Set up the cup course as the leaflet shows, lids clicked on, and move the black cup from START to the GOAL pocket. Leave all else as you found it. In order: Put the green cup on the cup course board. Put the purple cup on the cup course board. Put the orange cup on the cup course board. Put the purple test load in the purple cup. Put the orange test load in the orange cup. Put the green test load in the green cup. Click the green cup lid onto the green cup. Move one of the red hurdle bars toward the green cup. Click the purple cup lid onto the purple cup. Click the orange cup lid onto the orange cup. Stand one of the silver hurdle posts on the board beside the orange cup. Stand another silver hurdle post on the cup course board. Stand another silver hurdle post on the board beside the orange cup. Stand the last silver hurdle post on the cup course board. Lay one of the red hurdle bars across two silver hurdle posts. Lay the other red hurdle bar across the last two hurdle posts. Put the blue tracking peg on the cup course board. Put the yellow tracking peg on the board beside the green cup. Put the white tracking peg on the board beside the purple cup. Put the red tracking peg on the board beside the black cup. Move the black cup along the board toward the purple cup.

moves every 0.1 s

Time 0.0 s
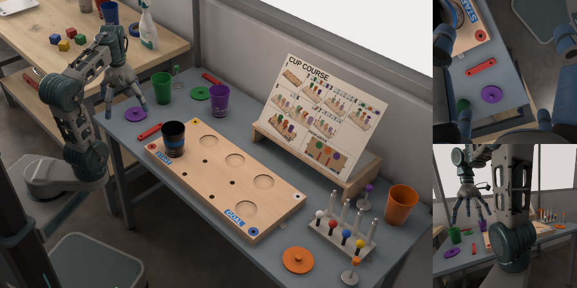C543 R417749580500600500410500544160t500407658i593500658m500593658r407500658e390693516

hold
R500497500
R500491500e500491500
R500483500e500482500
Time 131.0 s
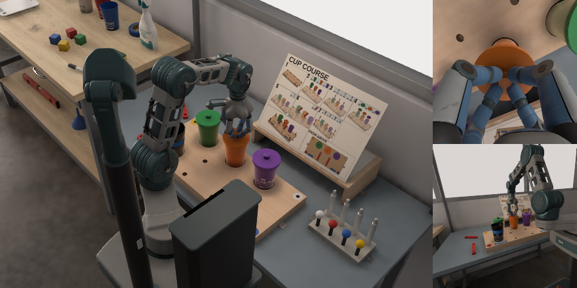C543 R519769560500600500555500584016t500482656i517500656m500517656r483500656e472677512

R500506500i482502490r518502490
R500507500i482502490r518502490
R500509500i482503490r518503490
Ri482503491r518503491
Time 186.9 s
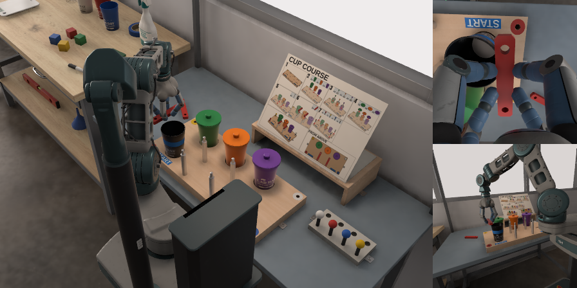C543 R455766582499600501501499600034t500474656i527500656m500527656r474500656e446677514

R538499455
R538500455499501500500m501482492
R537501456499501500500m501482492
R536502456m502482492
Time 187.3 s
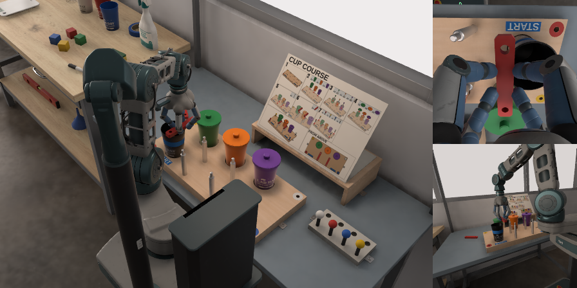C543 R471765563500600501503499600034t500474656i527500656m500527656r474500656e448673499

R531503463499501500500m502482492
R523504474m502482492
R513504485m502482492
R505503493m502482492
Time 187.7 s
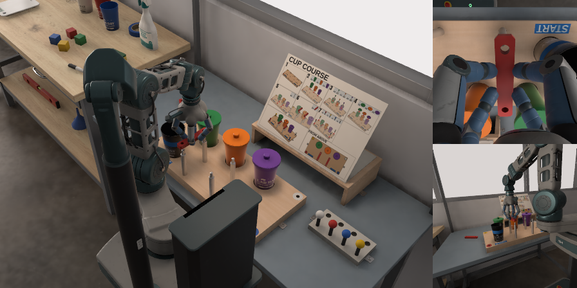C543 R480767551499600501504499600034t500474656i527500656m500527656r474500656e448672493

R501501498m502482492
R500500500499501499500m502482492
Rm502482492
Rm502482492
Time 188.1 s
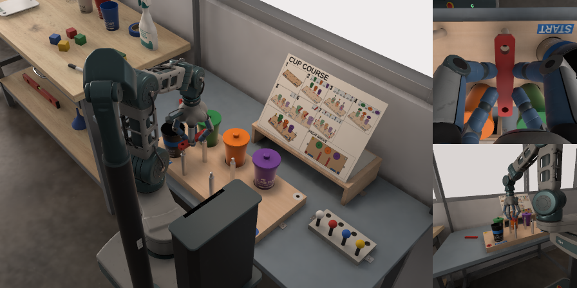C543 R480767551500600500505500600034t500474656i527500656m500527656r474500656e448672493

Ri483500492m502482492
R501502500m502482492
R500505499m503482492
R500506499m503482492
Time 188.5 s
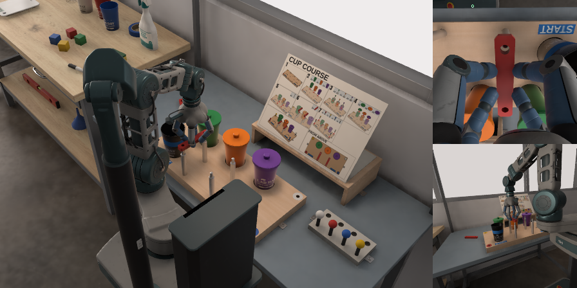C543 R481768550500600500505500600034t500474656i527500656m500527656r474500656e449672493

R500505500m503482492
R500505500m503482492
R500506500m503482492
R500506500m503482492
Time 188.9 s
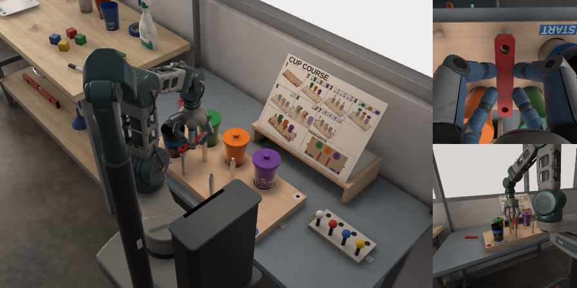C543 R481771550500600500505500600034t500474656i527500656m500527656r474500656e449672494

R500505500m503482492
R500505499m503482492
R500506500m503482492
R500506500m503482492
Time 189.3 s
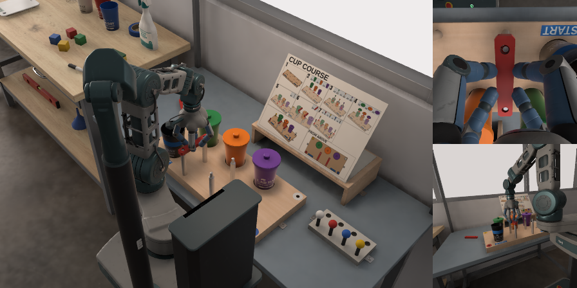C543 R481773550500600500505500600034t500474656i527500656m500527656r474500656e450673496

R500505500m503482492
R500505500m503482492
R500504500m504482491
Rm504482491
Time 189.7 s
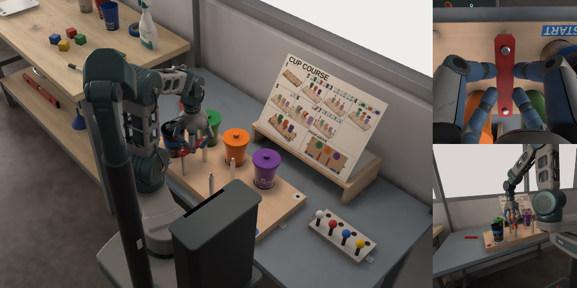C543 R481775550500600500505500600034t500474656i527500656m500527656r474500656e450673497

Rm504482491
Rm504482492
Rm504482492
Rt500507498i489500496m502489496r511500496
Rt500501499i498500499m500498499r502500499
Rt500498500i502500500m500502500r498500500
Rt500496500i504500500m500504500r496500500
Rt500494500i506500500m500506500r493500500
Rt500492501i508500501m500508501r492500501
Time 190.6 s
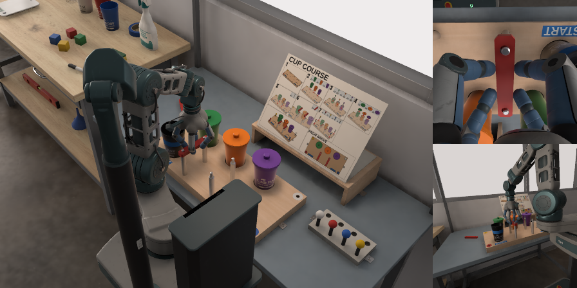C543 R481775550500600500505500600045t500468656i532500656m500532656r468500657e450673497

Rm500506501r493500501
Rt500497501i503500501m500503501r496500501
Rr499500500
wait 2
R500490500t500499500i501500500m500501500r499500500
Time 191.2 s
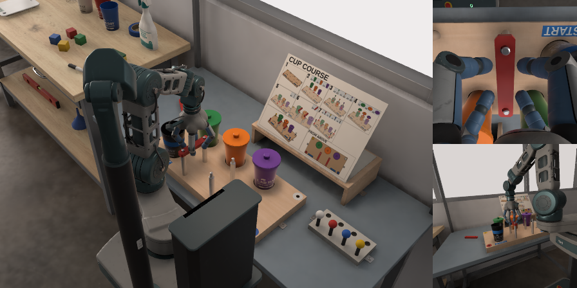C543 R481775550500600500505500600054t500464657i536500657m500536657r464500657e450673497

R500481501
R501476503500498500500
R501476508500496500500r499500500
R502481520500492500500
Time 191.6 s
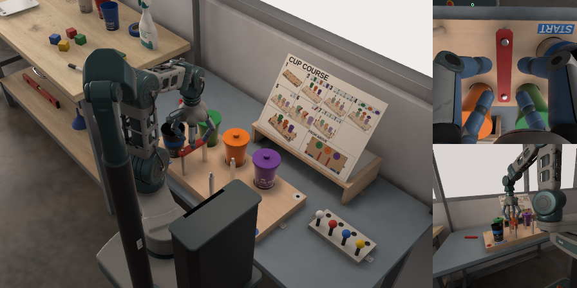C543 R481766552500600500502500600055t500463657i537500657m500537657r463500657e449672494

R503488529500488500500
R504494536500485501500
R504496538500485501500
R503497531500487500500
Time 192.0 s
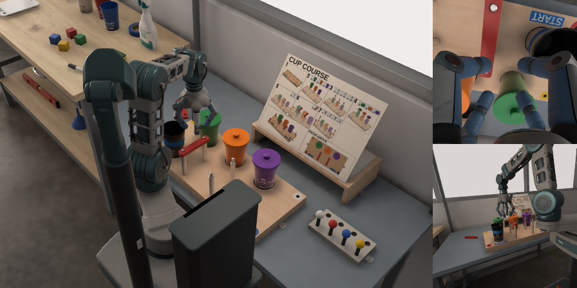C543 R482762566500600499482501598055t500463657i537500657m500537657r463500657e455674504

R502498522501491500500
R501499511501495500500
hold
hold
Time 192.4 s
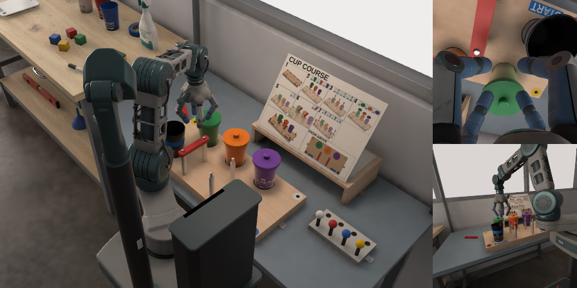C543 R483762572500600499474501596055t500463657i537500657m500537657r463500657e457674508

hold
B504500500
B515500500
B530500500
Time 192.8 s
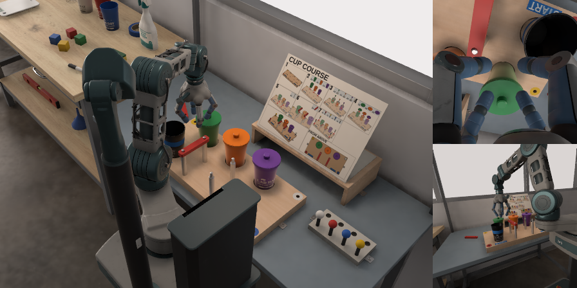C543 R482762573500600500474500597055t500463657i537500657m500537657r463500657e455674510

B543500500
B551500500
B553500501
B550500501
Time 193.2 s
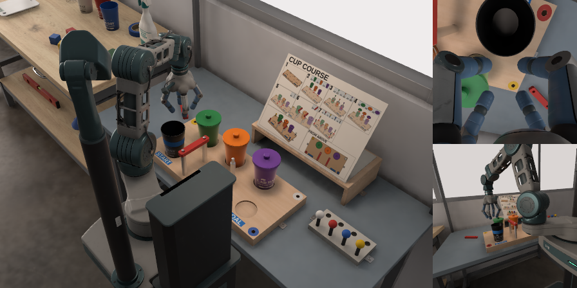C543 R467762589500600500474500597055t500463657i537500657m500537657r463500657e441674526

R501500500 B542500500
B529500500
B514500500
hold
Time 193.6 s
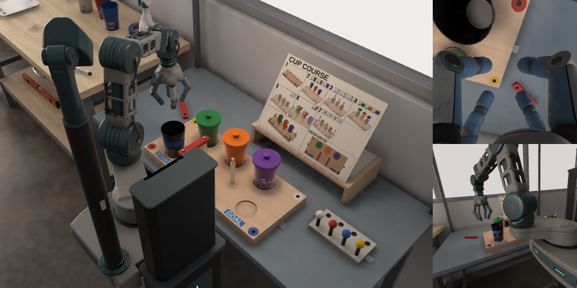C543 R457762600500600499474501596055t500463657i537500657m500537657r463500657e432674536

hold
hold
hold
R501506508500497500500
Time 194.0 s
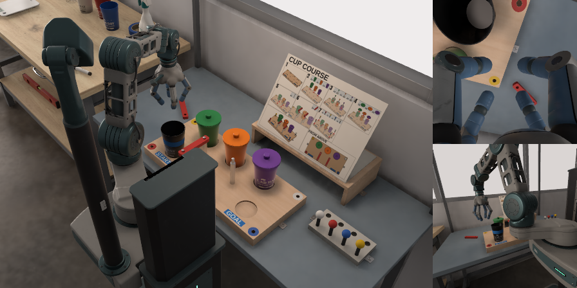C543 R458762599500600500474500596055t500463657i537500657m500537657r463500657e432674536

R502513517500493500500
R503521528500488500500
R504526536500485500500
R504530540500484500500
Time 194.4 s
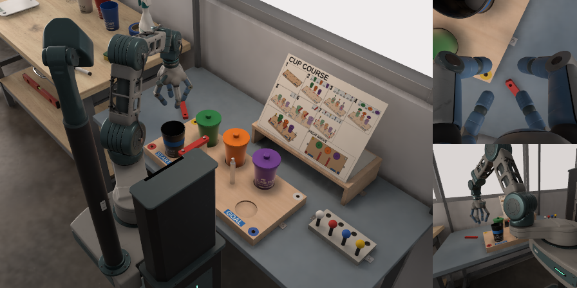C543 R459770610500600499459501591055t500463657i537500657m500537657r463500657e437678547

R504531542501483500500
R504531542501482500500
R504531541501483500500
R504531541501483500500
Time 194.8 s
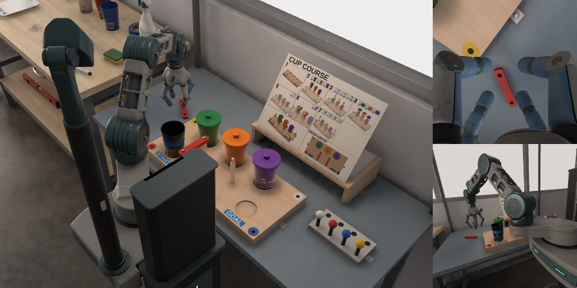C543 R461783627500600498438501578055t500463657i537500657m500537657r463500657e443689565

R504531541502483500500
R504530540502483500500
R504528538501484500500
R503522530501488500500
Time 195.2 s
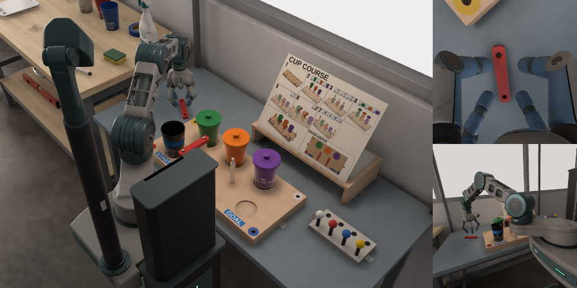C543 R463796644500600499421501561055t500463657i537500657m500537657r463500657e448706579

R502514520502492500500
R501506510502496500500
hold
hold
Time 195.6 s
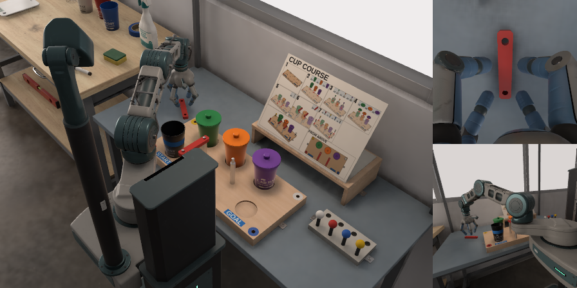C543 R464800649500600500416500555055t500463657i537500657m500537657r463500657e450712582

hold
hold
hold
R499500500
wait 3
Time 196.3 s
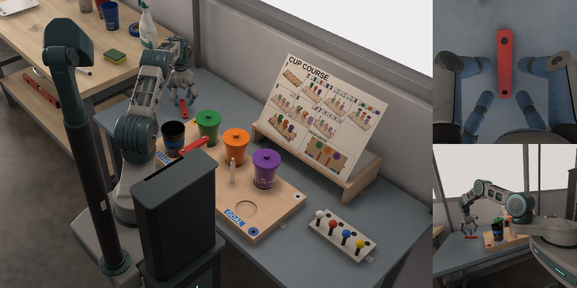C543 R464800649500600500416500555055t500463657i537500657m500537657r463500657e449712582

R500508500t500502499i497500499m500497499r503500499
R499517500500499500500t500505499i492500498m500491498r508500498
R499521501t500502499i497500499m500497499r503500499
R500519501t500504499i493500498m500493498r507500498
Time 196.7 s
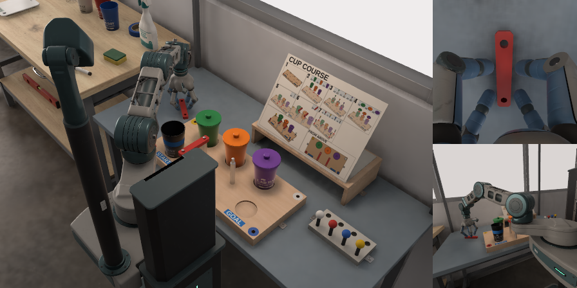C543 R463806650500600500416500554047t500466656i532500656m500532656r467500656e450715583

R501515500t500503501i498500501m500498501r502500501
R500511499t500507501
R500506499t500502501i499500502m500499502r501500502
Rt500504500i497500501m500497501r503500501
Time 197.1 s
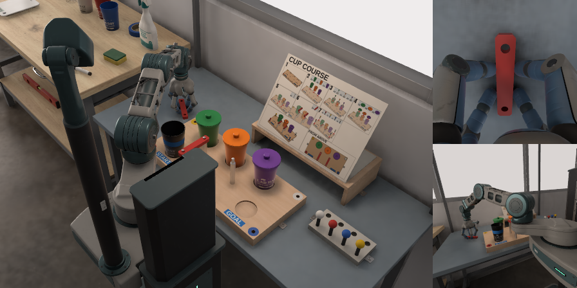C543 R464810649500600500416500554040t500471657i530500657m500530657r470500657e450717584

Rt500499500i496500500m500496500r504500500
Rt500504499i495500498m500495498r505500498
Rt500509496i487500494m500488494r512500494
R500494500t500514494i481500491m500481491r519500491
R500482500
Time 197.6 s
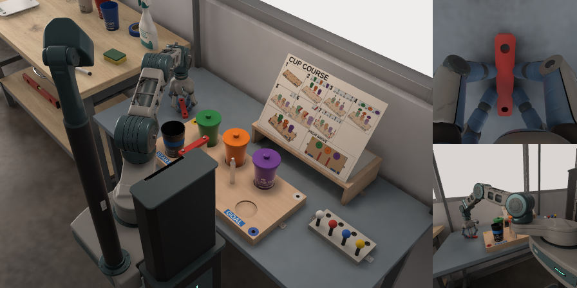C543 R464808649500600500416500554034t500474656i527500656m500527656r474500656e450717584

R501467498500501500500i482500492m500482492
R502455494
R504448488500503500500
R506447480500505500500
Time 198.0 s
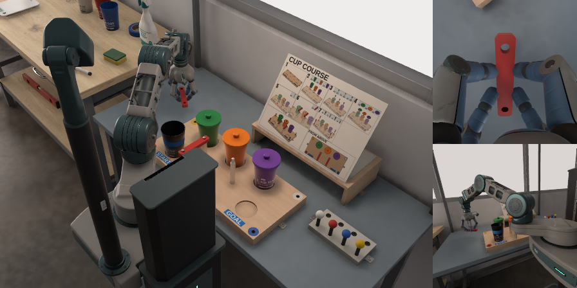C543 R465789646500600501418500557033t500474656i527500656m500527656r474500656e449706579

R509452472499506500500
R512457465499508500500
R515463459499510500500
R516469454499511501500
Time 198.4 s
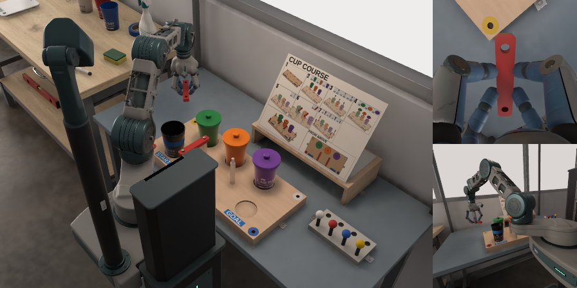C543 R470772631500600501426500567033t500474656i527500656m500527656r474500656e448690566

R517476451499511501500
R518481450499512500500
R518485448499512500500
R518488447499512500500
